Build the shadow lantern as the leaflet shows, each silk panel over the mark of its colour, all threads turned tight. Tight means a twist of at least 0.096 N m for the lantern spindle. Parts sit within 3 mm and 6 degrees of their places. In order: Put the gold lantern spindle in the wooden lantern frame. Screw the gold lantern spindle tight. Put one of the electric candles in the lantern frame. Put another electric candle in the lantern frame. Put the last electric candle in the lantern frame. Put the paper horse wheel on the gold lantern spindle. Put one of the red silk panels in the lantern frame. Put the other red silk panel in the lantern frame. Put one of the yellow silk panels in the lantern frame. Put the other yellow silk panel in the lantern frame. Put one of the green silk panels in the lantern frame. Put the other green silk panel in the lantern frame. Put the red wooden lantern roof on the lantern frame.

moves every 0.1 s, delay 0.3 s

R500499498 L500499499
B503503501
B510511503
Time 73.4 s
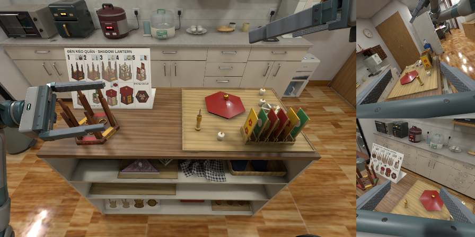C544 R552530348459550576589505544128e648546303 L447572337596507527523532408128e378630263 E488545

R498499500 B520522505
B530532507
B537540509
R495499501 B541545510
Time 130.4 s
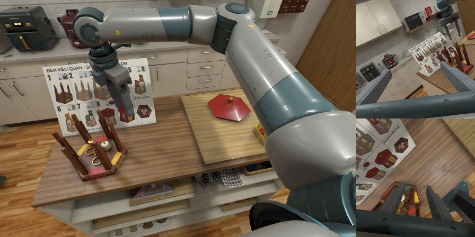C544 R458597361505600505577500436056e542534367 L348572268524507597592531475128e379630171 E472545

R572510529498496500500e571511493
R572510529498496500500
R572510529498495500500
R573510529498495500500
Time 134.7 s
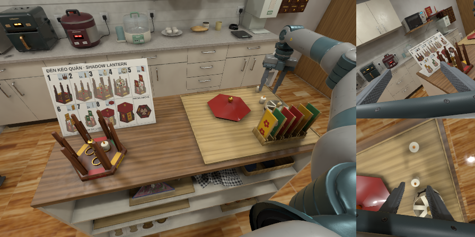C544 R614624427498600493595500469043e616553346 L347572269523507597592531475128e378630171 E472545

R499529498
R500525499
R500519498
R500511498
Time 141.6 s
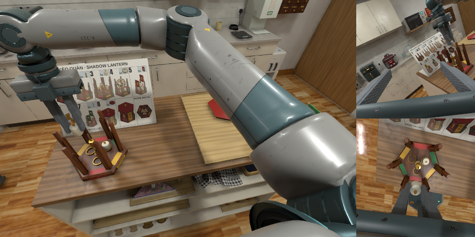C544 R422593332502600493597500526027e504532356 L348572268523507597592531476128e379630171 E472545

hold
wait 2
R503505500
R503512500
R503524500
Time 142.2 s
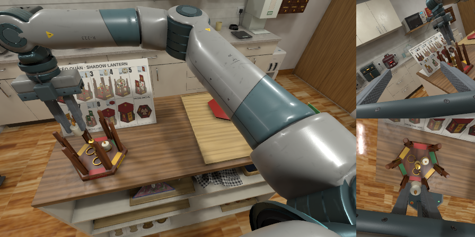C544 R423593332502600493597500526027e504532356 L348572268524507597592531476128e379630171 E472545

R502535500
R502545499
R502552499
R502555499
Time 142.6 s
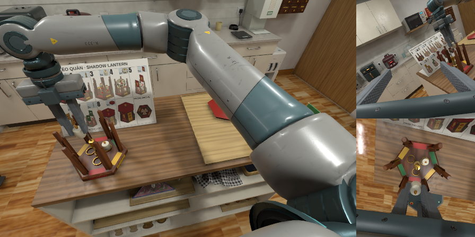C544 R423599332502600493597500526027e505535357 L348572269523507597592531476128e379630171 E472545

R502556499
R501553499
R501549499e498527500
R501539500
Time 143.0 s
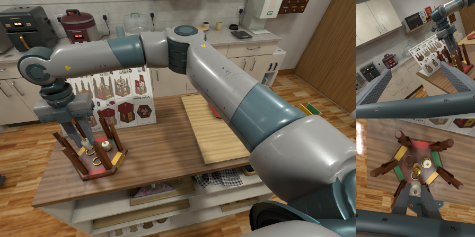C544 R423616332502600492597500526027e504545358 L348572268523507597592531476128e379630171 E472545

R501530500
R502520500
R502515499
R502512499
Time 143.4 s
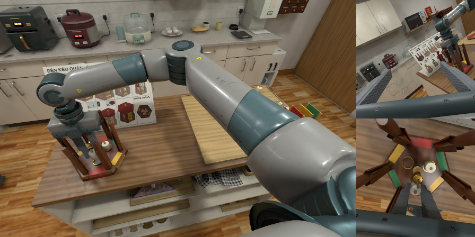C544 R423629332502600493597500526027e504553358 L348572268523507597592531476128e379630171 E472545

R501510499
R501507500
hold
hold
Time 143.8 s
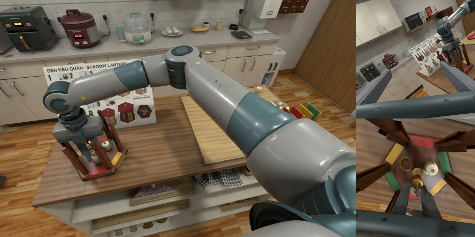C544 R423634332502600493597500526027e504555358 L348572268523507597592531476128e379630171 E472545

hold
R502500499500501500513
hold
hold
hold
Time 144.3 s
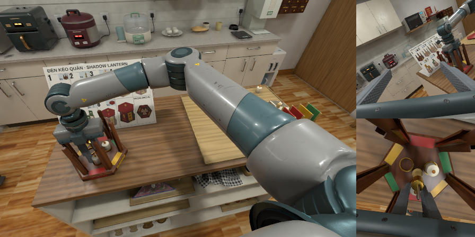C544 R423635332502600493597500526027e504556358 L348572269523507597592531476128e379630171 E472545

R501495500
R501488500
R501485500
hold
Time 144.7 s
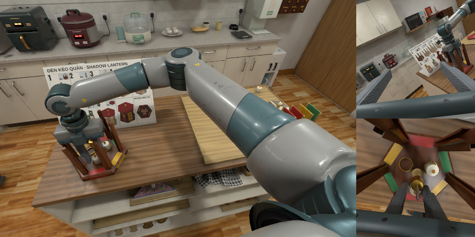C544 R423635332502600493597500525040e504556358 L348572268523507597592531476128e379630171 E472545

hold
hold
R501498500
hold
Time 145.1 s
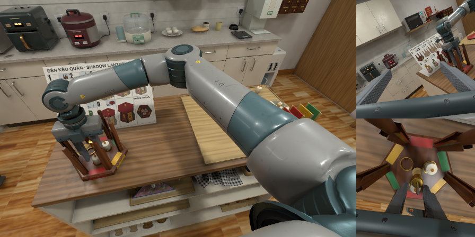C544 R423632332502600493597500525040e504554358 L348572268524507597592531476128e379630171 E472545

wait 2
R501481499
R501462499
R501442499
R502432499
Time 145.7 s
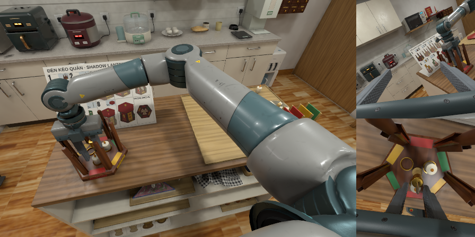C544 R423631332502600493597500525040e504553358 L348572268523507597592531476128e379630171 E472545

R502426500
R503425501
R511428506501501500500
R522436512502502500516
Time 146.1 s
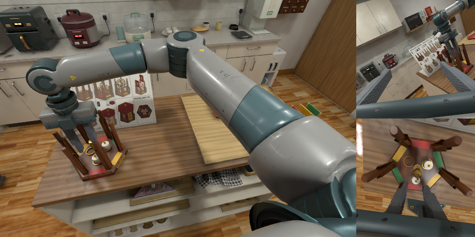C544 R423612332502600493597500525040e505542358 L348572268524507597592531476128e379630171 E472545

R538453521503502500500
R551470529504503500500
R560488536504503500500
R565499538504503500500
